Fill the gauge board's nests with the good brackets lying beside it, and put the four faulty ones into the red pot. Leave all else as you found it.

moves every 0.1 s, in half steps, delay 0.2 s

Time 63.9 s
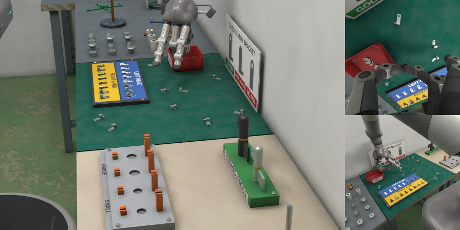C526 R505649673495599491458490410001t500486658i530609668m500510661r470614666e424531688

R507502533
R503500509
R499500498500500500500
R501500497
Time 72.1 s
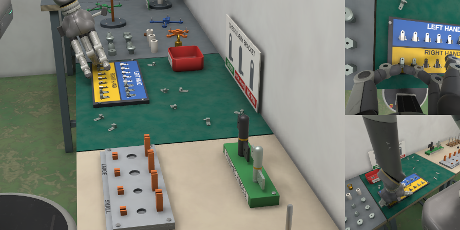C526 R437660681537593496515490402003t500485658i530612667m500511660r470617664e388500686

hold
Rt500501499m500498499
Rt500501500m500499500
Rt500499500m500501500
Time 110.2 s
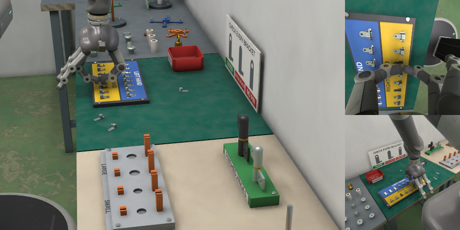C526 R445659637494600499401494484001t500486658i530611667m500511660r470614666e410512683

R498504501t500502499m500497499
Rt500501500m500499500
Rt500499500m500501500
Rt500498500m500503500
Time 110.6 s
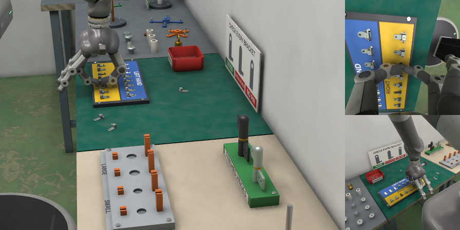C526 R445660637494600499401494484001t500486658i530611667m500510660r470614666e411512683

R500502500t500496500m500504500
hold
Ri500501499m500503500r500501499
Rt500499500i500504497r500503498
R500498500m500501500
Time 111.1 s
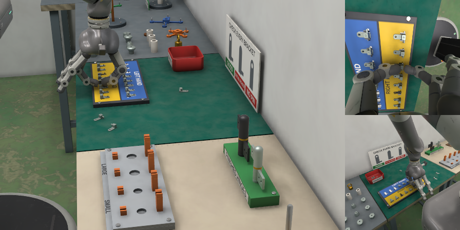C526 R445661637494600499401494484008t500483658i530611667m500514660r470614666e411512683

R500488500i500506496r500504497
R501476496i500507495r500505496
R502472476500492500500i500508494r500505495
R505476452500482500500r500505495
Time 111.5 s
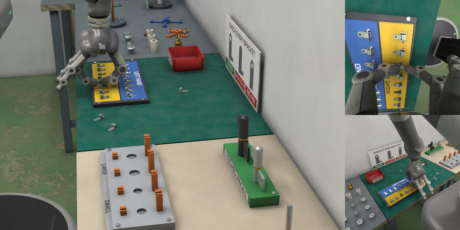C526 R445659637494600499401494484010t500482658i530617663m500515660r470618663e409511683

R509488427500474500500i500504497r500505496
R513498409500468500500i500502498r500505496
R513504401500466500500i500501499
R512506399500466500500r500503497
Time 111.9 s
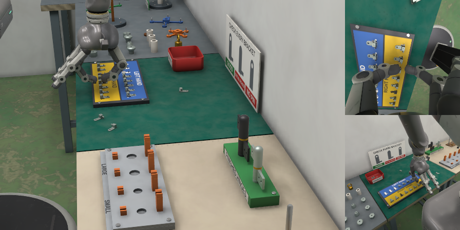C526 R446655625495600499405495469010t500482658i530624657m500515660r470620661e414508672

R511508401500466500500i500504496
R510512406500468500500
R510512423499474498500r500501499
R507512445499480498500
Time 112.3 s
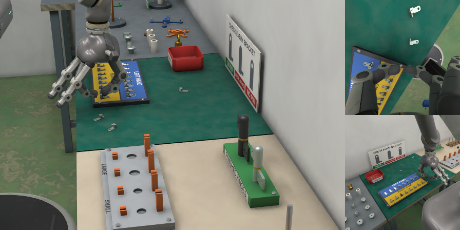C526 R449656603495600498417495445010t500482658i530622660m500515660r470624658e424509655

R503506472
hold
R500500500498500501500
hold
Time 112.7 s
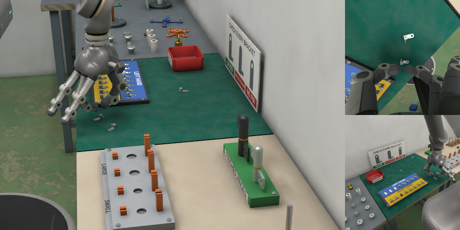C526 R450659593496600497424495435010t500482658i530622659m500515660r470624657e427510648

hold
R501516502499502498500
R501530502
R500526500
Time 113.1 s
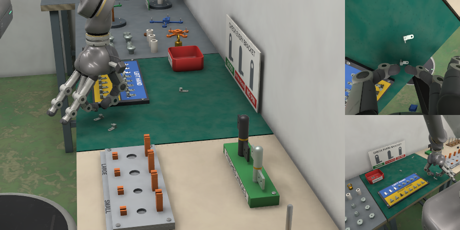C526 R450659593496600497424495435010t500482658i530622659m500515660r470624657e428511648

R500512500t500505500i500503497m500495500
hold
Rt500505500m500494500
Rt500504500m500494500
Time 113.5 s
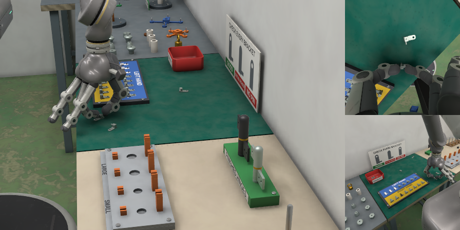C526 R450664593496600497424495436006t500484658i530622660m500513661r470624657e430513647

Rt500500499i500503497m500498498
Rt500501498i500500499m500497497r500495504
R500500500i500499501r500493506
R500490500t500502499i500499501m500496499r500492506
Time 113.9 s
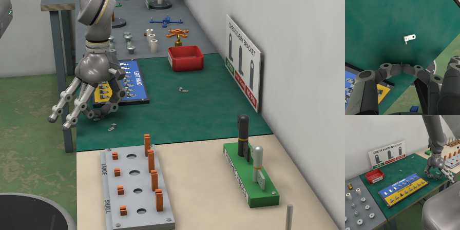C526 R450663593497600496424495436001t500486659i530621661m500510661r470624657e430513647

R499478504500496500500i500499500r500493506
R497472522500478500500i500499501r500493505
R493472542500454500500
R491480568500430500500i500496503m500497498
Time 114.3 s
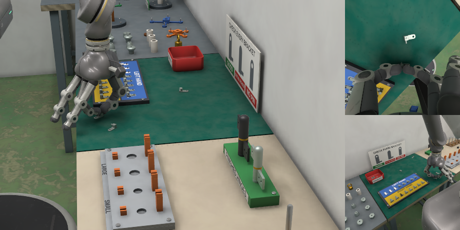C526 R450660594497600496426495433001t500486658i530617663m500510661r470616664e426510648

R488490584500414500500i500499501r500499501
R487494591500406500500
R487494591500404500500
R488494590501406502500
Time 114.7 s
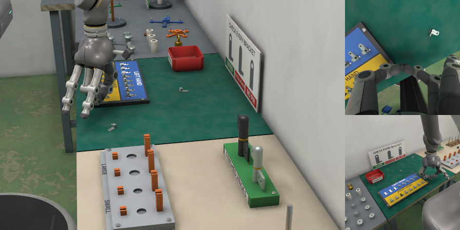C526 R448657609499600495473495404001t500486658i530614666m500510661r470611667e416501650

R488494590501406502500
R488494590502404499500
R486496589502406499500
R488496589501408502500
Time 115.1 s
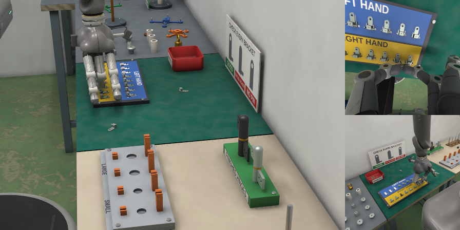C526 R446655630503600495546495411001t500486658i530617664m500510661r470611668e408495652

R489498592501406502500
R487500593503406501500
R487500587502410499500
R492502570502426499500
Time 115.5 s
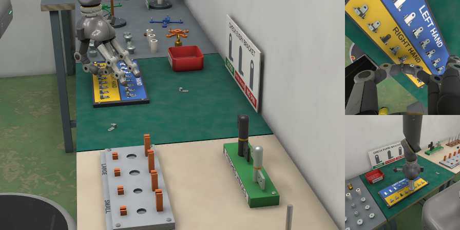C526 R443655650505600498593495464001t500486658i530617664m500510661r470611668e404494655

R494506551503446501500
R496506525503472501500
hold
hold
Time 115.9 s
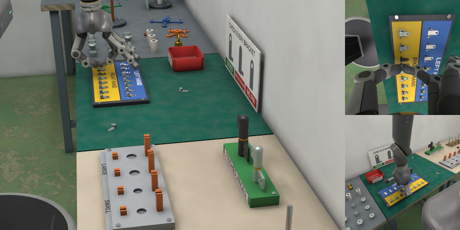C526 R441656664505600501599495515001t500486658i530617664m500510661r470611668e404494656

R500498500500502500500
hold
R500500500
R500502500
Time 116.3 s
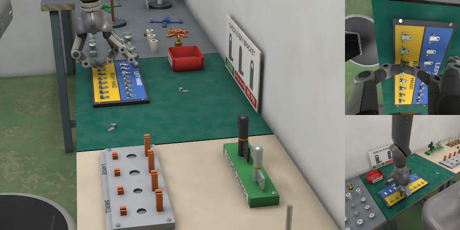C526 R441656664505600501599495515001t500486658i530617664m500510661r470611668e404494656

R501512497500498500500
R499522498
R500522500499498498500
R502514499
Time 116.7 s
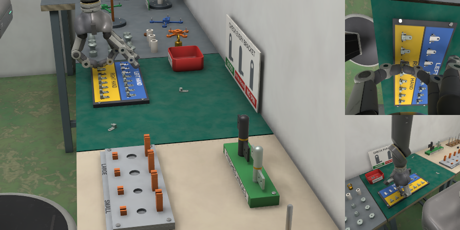C526 R441658664505600501599495516001t500486658i530617664m500510661r470611668e407496656

R499508498
Rm500498499
Rt500501500m500499500
Rt500499500m500501500
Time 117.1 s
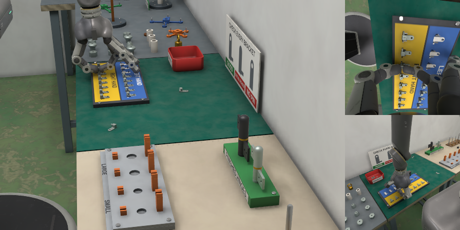C526 R441660664505600501598494517001t500486658i530617664m500510660r470611668e409497657

Rt500497500m500502500
Rt500496500m500504500
hold
Ri500503498m500503500r500505496
Ri500505495r500509493
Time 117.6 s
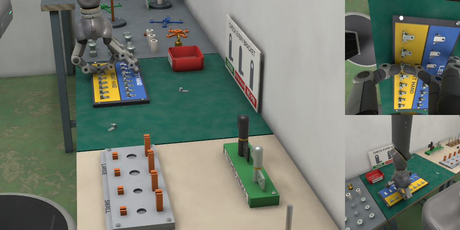C526 R441660664505600501598494517007t500483658i530617664m500513660r470611668e409497657

R500498500i500506495r500510492
R500488500t500501500i500505496r500508493
R501478496498504501500i500505496r500505496
R504474475498520501500i500504496r500503497
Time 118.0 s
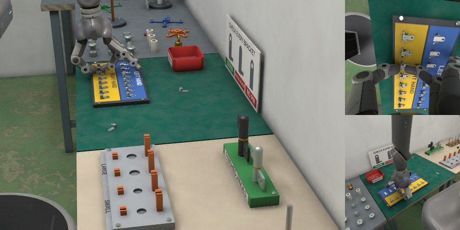C526 R441659664506600501598494517010t500482658i530620661m500515660r470621660e408496656

R512476449500542500500r500502499
R519484418500564500500i500503497r500501499
R525494399500580500500i500503497
R525502392500586500500
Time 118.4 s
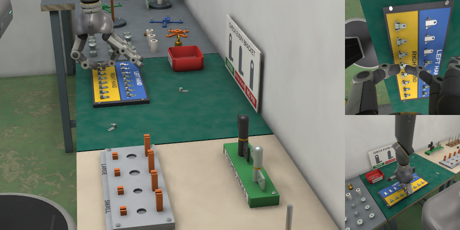C526 R443655653506600499599494487009t500483658i530621661m500515660r470625657e404493653

R526504390500588500500
R526504390500588500500i500503497
R526504390498586501500
R527504392498586501500i500503497
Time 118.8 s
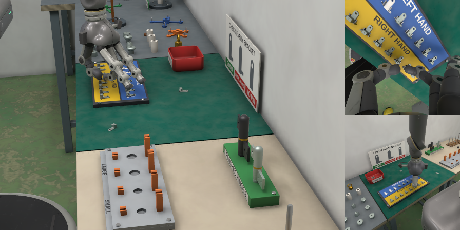C526 R449655629503600497569495428009t500483658i530620661m500515660r470624657e410496647

R527504392498586501500i500503497
R524506390497586499500i500503497
R524508390497586499500i500507494
R526508390500586500500
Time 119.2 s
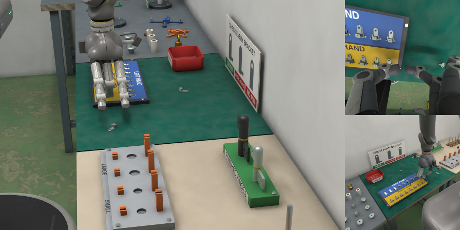C526 R454656605500600495509495401009t500483658i530618663m500515660r470624657e419502643

R525506394500582500500i500507493
R520508415497566499500i500503497
R513508439497548499500i500502498
R507506470498526501500i500502498
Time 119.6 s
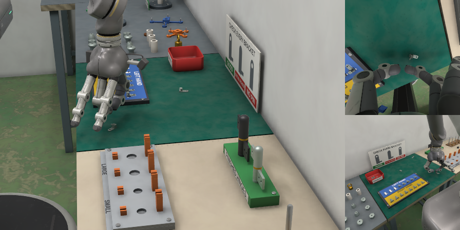C526 R459658582497600496450495413009t500483658i530622659m500515660r470624657e430512639

R503502490i500504496
hold
R498500501499498498500
R498500501
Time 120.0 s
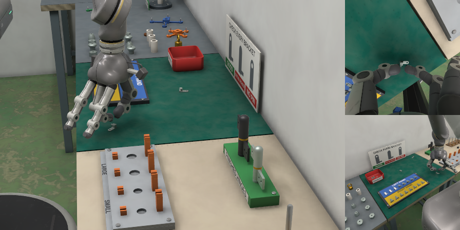C526 R461658578496600496441494420009t500483658i530622660m500515660r470624657e432515638

hold
hold
hold
R500516500
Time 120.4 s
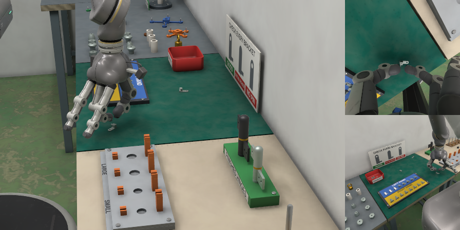C526 R460659578497600496441495419009t500483658i530622660m500515660r470624657e432515638

R501530502
R501526502
R500512500t500504500i500503497m500495500
Rt500505500
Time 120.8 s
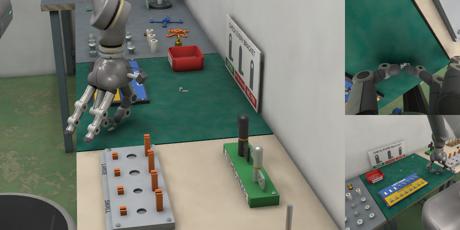C526 R460663579497600496441495419009t500483658i530622660m500515660r470624657e434517637

R500502500t500505500m500494500
Rt500504500m500495500
Rt500500499i500503497m500497498r500499501
Rt500501498i500500499m500496497r500495504
R500500500i500499501r500494505
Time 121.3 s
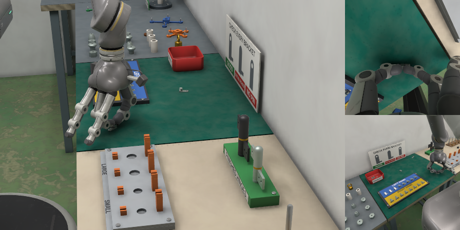C526 R460663579497600496441495419001t500487659i530621660m500511661r470624657e434518637

R500490500i500499501m500497498r500494505
R499478504500498500500r500494504
R498472526500480500500i500499501r500494505
R499472553500458500500
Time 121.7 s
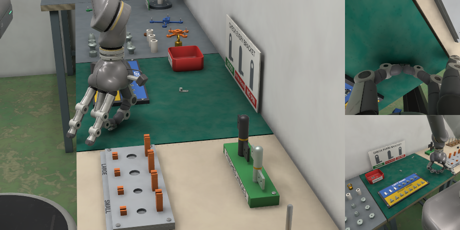C526 R460662579497600496441495419001t500486658i530618663m500510660r470618662e433516638

R499480585500436500500r500496503
R498488606500420500500
R498494613500414500500
R498494613501414502500
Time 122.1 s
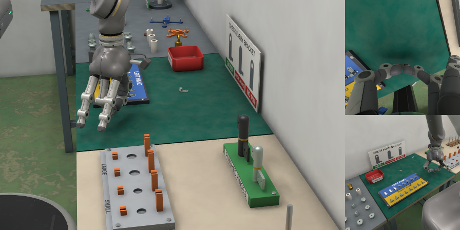C526 R460657593499600495475495403001t500486658i530617663m500510660r470612667e424507643

R498494613501414502500
R499494614500414500500
R496496613502414499500
R496496613503414501500
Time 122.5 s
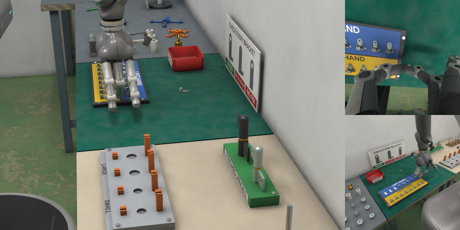C526 R460656618502600495541494409001t500486658i530617663m500510660r470611667e416500649

R498496613501414502500
R498498613500414500500
R498500613502414499500
R499500608502418499500
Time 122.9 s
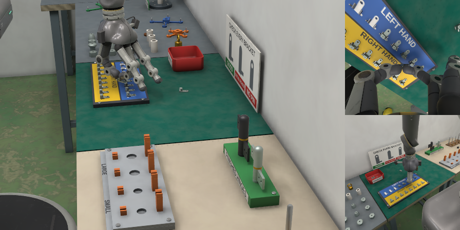C526 R460655643504600497589495454001t500486658i530617663m500510660r470611667e411498654

R500504587503434501500
R498506562501454502500
R500504532502476499500
R501502508502492499500
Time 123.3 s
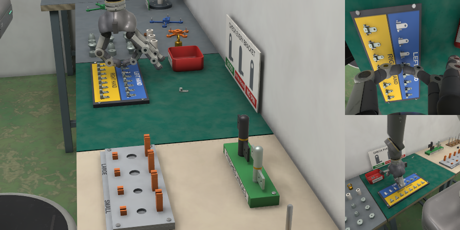C526 R459655664505600500599495509001t500486658i530617664m500510660r470611667e411499658

R500500500
hold
R499502498
R499512496500502500500
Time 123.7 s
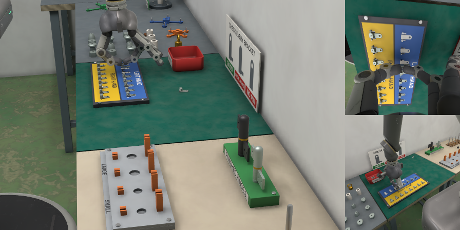C526 R459656667505600501599495516001t500486658i530617664m500510660r470611667e411499658

R499520496
R497520499500502500500
R500514500
R500508500
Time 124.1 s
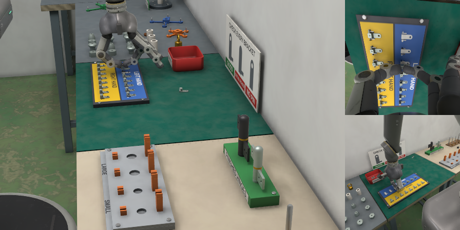C526 R459659667505600501599495515001t500486658i530617664m500510660r470611667e413501659

Rm500499500r500499500
Rt500501500r500499500
Rt500499500m500501500r500501500
Rt500497500m500502500r500501500
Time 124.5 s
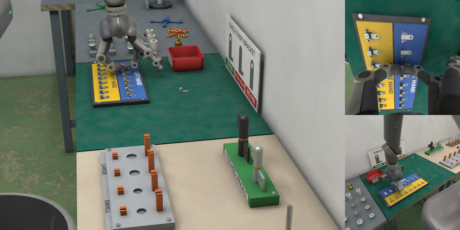C526 R459660667505600501599495515001t500486658i530617664m500511660r470610668e414502659

Rt500496500m500503500
Rt500497500i500502499m500504500r500503498
Rt500499500i500504496r500508494
Ri500506495r500510492
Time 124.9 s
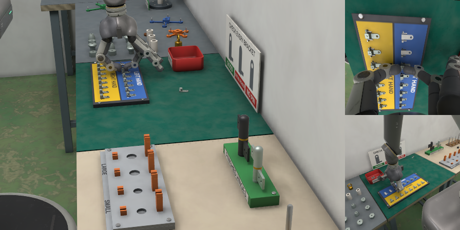C526 R459660667505600501599495515006t500483658i530617663m500513660r470611667e414502659

Ri500505496r500509493
R500488500r500506495
R503478497500498500500i500504497
R518472479500490500500
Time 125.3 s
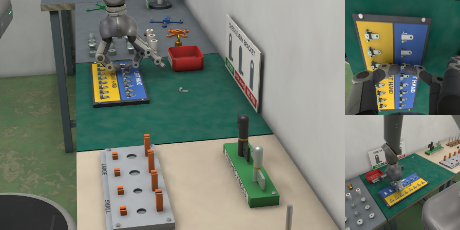C526 R459660667505600501599495515009t500483658i530622660m500515660r470622659e414501659

R541474459500480500500r500501499
R563486436498468501500
R577496423496460499500e536516452
R581500415497458499500e539522447
